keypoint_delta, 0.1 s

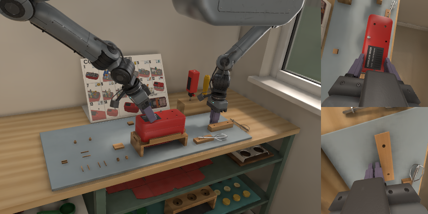R 300 611 1122, 0 100 0, 41 0 -91, 8. L -11 478 906, 44 87 23, 46 0 -89, 60. Base. Camera 642, 3 44 90, 100 -7 0

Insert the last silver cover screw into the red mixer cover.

R497472499509500495500501508 L500502500500500500500499500 B500500500
